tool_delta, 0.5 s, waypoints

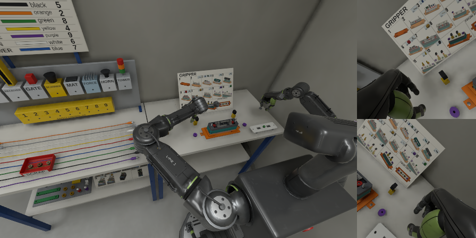R 584 638 745, 0 100 -1, -44 1 90, 13, tips 15 27 124, 15 66 125, 7 44 74, -10 40 66, -21 39 59. L 115 674 650, 0 100 0, 29 0 -96, 12, tips 15 -28 124, 15 -66 125, 6 -43 74, -10 -40 66, -21 -39 59. Base. Camera 815, 5 72 69, 100 -7 0

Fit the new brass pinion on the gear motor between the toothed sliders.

R500500500500500500501t500499501i500500500m500500499r500500500l500500500 L385478508499499501501t500500500i500500500m500500500r500500500l500500500 B500500500
